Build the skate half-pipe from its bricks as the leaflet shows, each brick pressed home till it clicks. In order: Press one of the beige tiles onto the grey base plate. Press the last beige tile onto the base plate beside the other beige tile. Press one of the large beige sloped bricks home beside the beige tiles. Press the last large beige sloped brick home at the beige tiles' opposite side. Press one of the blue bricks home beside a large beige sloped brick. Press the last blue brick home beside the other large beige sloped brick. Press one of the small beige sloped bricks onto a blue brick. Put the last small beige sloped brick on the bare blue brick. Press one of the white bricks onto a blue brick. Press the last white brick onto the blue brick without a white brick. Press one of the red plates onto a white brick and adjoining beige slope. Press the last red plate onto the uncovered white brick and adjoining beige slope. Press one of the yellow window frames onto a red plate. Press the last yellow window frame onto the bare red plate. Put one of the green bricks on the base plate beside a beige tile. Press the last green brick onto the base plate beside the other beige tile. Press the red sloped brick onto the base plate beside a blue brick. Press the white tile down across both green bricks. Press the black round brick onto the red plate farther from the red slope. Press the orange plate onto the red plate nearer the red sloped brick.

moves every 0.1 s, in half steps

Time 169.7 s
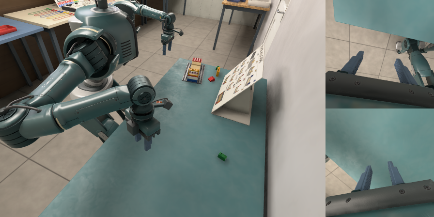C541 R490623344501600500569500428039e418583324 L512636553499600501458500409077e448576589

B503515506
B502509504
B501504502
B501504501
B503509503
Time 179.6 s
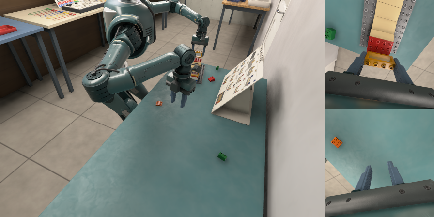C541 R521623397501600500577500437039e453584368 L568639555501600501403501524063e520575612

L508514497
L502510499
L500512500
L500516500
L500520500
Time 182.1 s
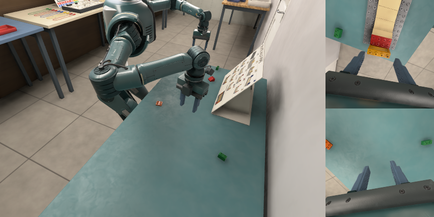C541 R533620387501600501577500436050e461578367 L568629555501600501403501525071e520569612

R574510432 L453456551
R572514433499502498500 L438464567
R570524432 L431476575500500503500
R570532432499502498500 L429484579
R567540436 L427488580
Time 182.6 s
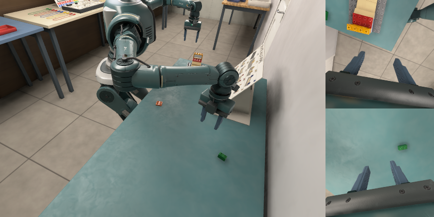C541 R553625369500600501576500435050e477572367 L552620572500600500403500525071e501568627

R563550440497502500500 L425494581
R556562445 L425496581
R546574454 L427500580501502502500
R537580466499502498500 L426502578
R524574478e542514517 L427506580
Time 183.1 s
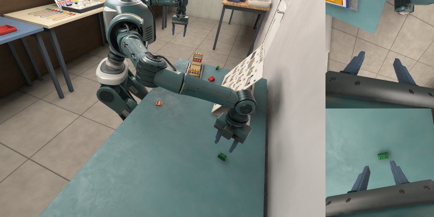C541 R567642357500600501574500433050e495571372 L532620593500600501403500526071e471573636

R511560487e528510512 L430510578
R504536495 L441518565
R500514500499500498500 L457522546
L478514524
L493504507
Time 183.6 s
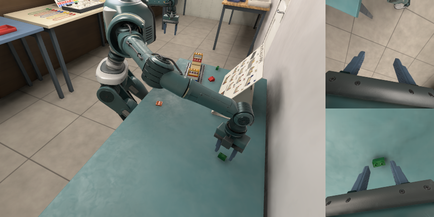C541 R568650355501600500574499433050e498573374 L518623607500600501403499526071e450576635

L500500500
hold
R500500500
R502504503
R504510505500500500488
R502524506
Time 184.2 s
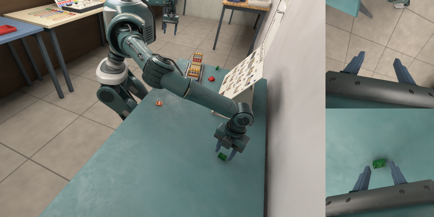C541 R569651356501600500574499433041e499573374 L518623607499600501403499525071e450576635

R500534503
R500524500 L500500500
hold
R500500500
R500500500500500500485
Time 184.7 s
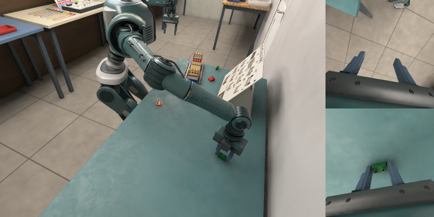C541 R569656356501600500574499433038e500575375 L518623607499600501403499525071e450576635

hold
hold
hold
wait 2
R498468511500504500490
R497436530500510500500
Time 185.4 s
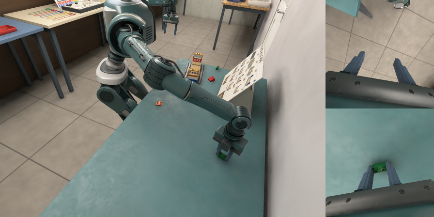C541 R569654357501600500573499432030e499574374 L518623607499600501403499525071e450576635

R493430559502516499500
R491446586501520502500
R489460601501522502500
R490468606500522500500
R491476607500520500500e501486502
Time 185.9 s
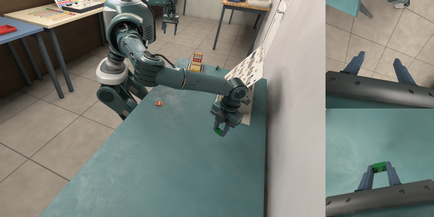C541 R566639379501600500561499420030e491570371 L518623607499600501403499525071e450576635

R494480611501520502500
R495484612503522500500
R495488612503522500500
R497490611501522502500
R499492612500522500500
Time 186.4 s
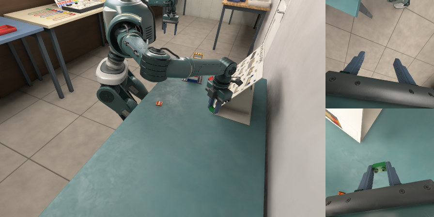C541 R564635405500600500546500411030e498567374 L518623607499600501403499525071e450576635

R499494612502522499500e554482530
R502496612502520499500e557478535
R504496611503520500500e563480543
R504498611501522502500
R507500611500522500500
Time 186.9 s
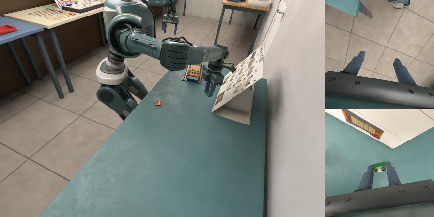C541 R563634435500600501528501404030e513562384 L518623607499600501403499525071e450576635

R509502612500522500500
R511504611502522499500
R511504611502520499500e562494576
R512506612502520499500e559496581
R514510611500522500500e555496589
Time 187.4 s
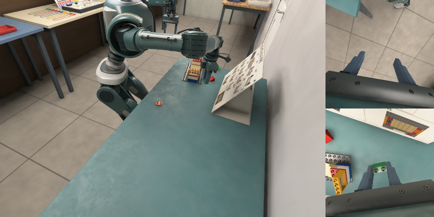C541 R565635468500600501507501400030e530560404 L518623607499600501403499525071e450576635

R517512609500522500500
R519514608502520499500
R519518608502520499500
R520522606502520499500
R522530605500520500500
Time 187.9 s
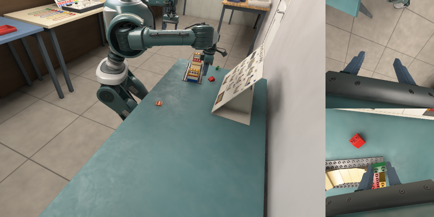C541 R570640497499600501487501401030e541564430 L518623607499600501403499525071e450576635

R522538598500520500500
R517546574502518499500
R511546546500514497500
R507530520500508497500
R502510506
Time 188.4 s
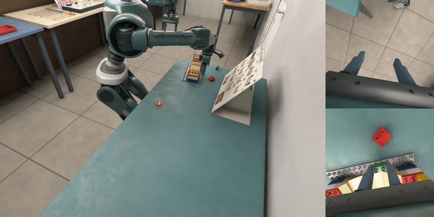C541 R573650514499600501473500404030e543572448 L518623607499600501403499525071e450576635

hold
hold
R502500499
hold
R498506501501500502500
R498514504502500506500
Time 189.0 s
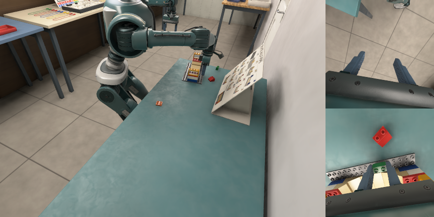C541 R573651514499600501473501404030e543572448 L518623607499600501403499525071e450576635

R498518504
R497514502
R498510501
R500512500
R500516500
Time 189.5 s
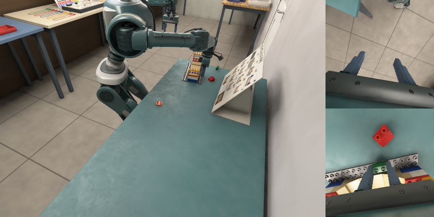C541 R572653515497600502473501404030e543575449 L518623607500600501403499525071e450576635

R500520500
hold
hold
R500518500
R500512500
R500508500
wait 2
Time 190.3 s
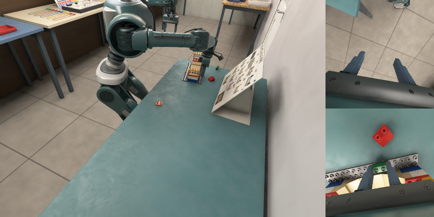C541 R572653515497600502473501404030e543575449 L518623607499600501403499525071e450576635

R500502500
R500498500
R500496500
R500496500503500500500
R500502500
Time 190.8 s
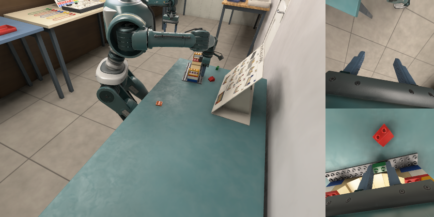C541 R572652515497600503473502404030e543574449 L518623607499600501403499525071e450576635

R500506500
R498510501
R500514500
R500514500
R500512500
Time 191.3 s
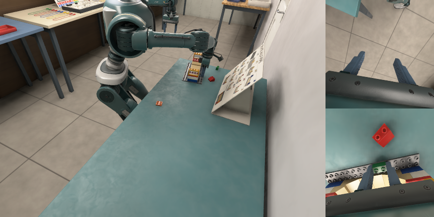C541 R572654515497600503473502404030e543575449 L518623607499600501403499525071e450576635

hold
hold
R500506500
R500502500
R500500500
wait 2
R500500500500500500510
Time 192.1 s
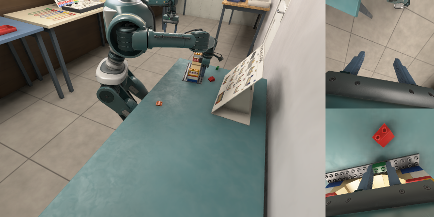C541 R572654515497600503473502404030e543575449 L518623607499600501403499525071e450576635

R500500500500500500508
hold
hold
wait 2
R500468500 L526490481500502500462
R500436500 L554482459500504500500
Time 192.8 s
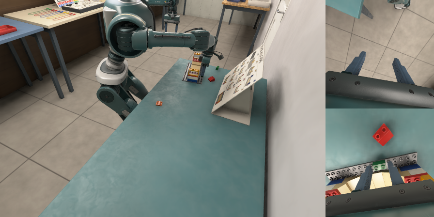C541 R572649515497600503473502404038e543574448 L522622605499600501404499526062e452576636

R502426499 L575484443500506500500
R497436492 L580492437500506500500
R488436474 L585496433500506500500
R478438449500500500500e492448441 L587500432500506500500e614478477
R467446427 L587502432499506498500e608474469
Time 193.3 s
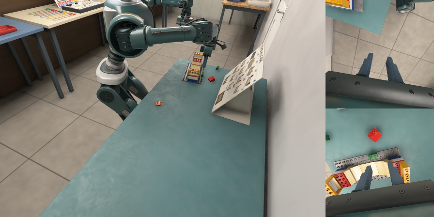C541 R569632507498600503473502404038e542562440 L544620588499600501405498532033e483571634

R461456415 L586504435499506498500e600484464
R458464407 L585508436499506498500e598488454
R455472404499500498500 L585512433499506498500e592494450
R453480401 L586512435500506497500e588500444
R454480402 L585516436499506498500e583498437
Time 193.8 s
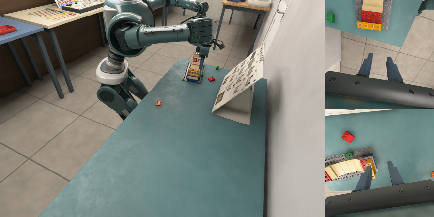C541 R558624482499600503473502404038e534553414 L567623571499600500407499537033e509568622

R454486400 L585522436500506500500
R456486401 L585520436502506499500
R454488400498500501500 L583526437500506497500
R453492401 L583532440500506497500
R453494401 L581540441499506498500
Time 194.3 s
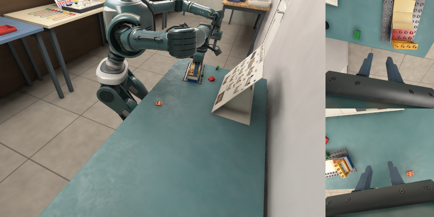C541 R547620456499600502474502404038e517554389 L589630555499600501409499542033e529570601

R454494400 L578548444499506498500
R454496400 L571560448500506497500
R454498400497500500500 L561570458500506497500
R454500400 L542570472500506497500
R454500400 L523562488500504497500
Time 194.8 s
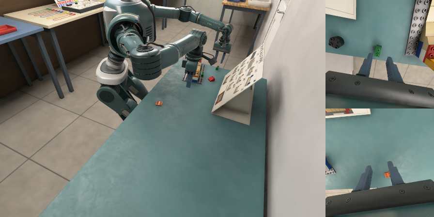C541 R535619429500600502474502404038e490564371 L604646543499600501411499546033e539579578

R453502401 L509538499
R454504400 L504514502
R454506400
R456510401e402562504
R463516418497500500500
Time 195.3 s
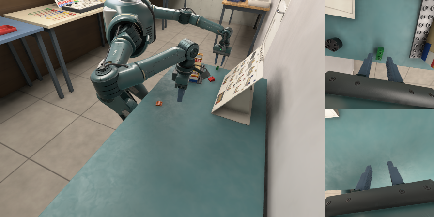C541 R524621403501600502473502404038e461579367 L605650543500600501412500547033e539582576

R473518438
R484512465
hold
hold
R500500500
L500502500
